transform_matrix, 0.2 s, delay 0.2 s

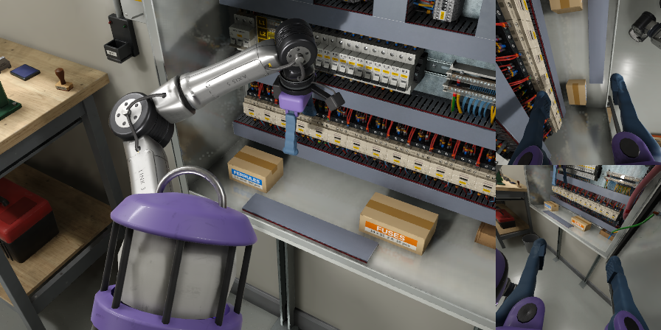R 421 -64 204, 14 96 -24, 99 -15 -3, 100. L 343 566 232, 7 14 -99, -56 -81 -15, 100. Camera 115 -292 889, 10 76 -64, 98 -19 -7
right matrix: 0.066 0.989 0.136 0.421 0.230 -0.148 0.962 -0.064 0.971 -0.033 -0.237 0.204; gripper: 0.100
left matrix: 0.823 -0.565 0.067 0.343 -0.568 -0.811 0.139 0.566 -0.024 -0.153 -0.988 0.232; gripper: 0.100

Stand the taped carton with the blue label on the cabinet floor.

right matrix: 0.066 0.989 0.136 0.421 0.230 -0.147 0.962 -0.064 0.971 -0.033 -0.237 0.204
left matrix: 0.753 -0.634 -0.175 0.319 -0.575 -0.764 0.294 0.603 -0.320 -0.121 -0.940 0.190
